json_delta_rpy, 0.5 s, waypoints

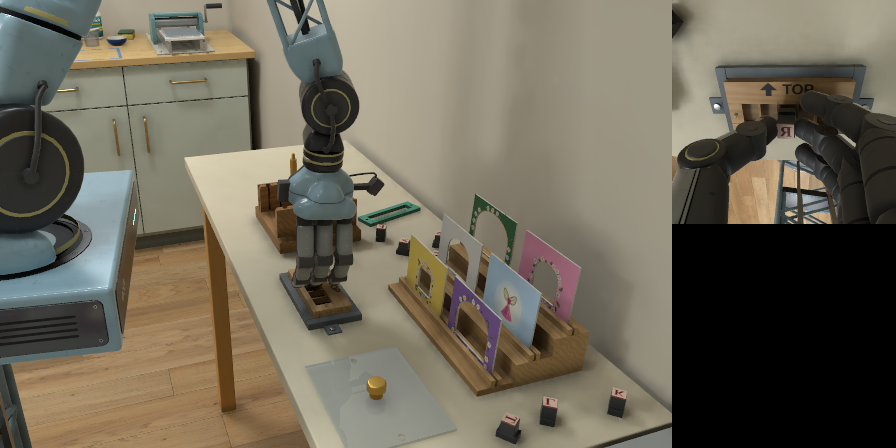R 437 179 863, -8 6 -100, 6 -100 -6, 13, tips 0 -17 177, 30 24 178, 0 19 180, -30 24 178. Camera 274 -733 1378, 19 88 -43, 98 -21 1

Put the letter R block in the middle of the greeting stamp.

{"arm": {"position": {"x": -0.1, "y": 0.1, "z": -11.6}, "rotation": {"roll": 0.1, "pitch": 0.0, "yaw": 0.0}, "grip": 0.00, "thumb": {"thumb_x": 0.0, "thumb_y": 9.6, "thumb_z": -3.2}, "index": {"index_x": 0.0, "index_y": -0.7, "index_z": 0.2}, "middle": {"middle_x": 0.0, "middle_y": -17.3, "middle_z": -6.6}, "ring": {"ring_x": 0.0, "ring_y": -0.7, "ring_z": 0.2}}}
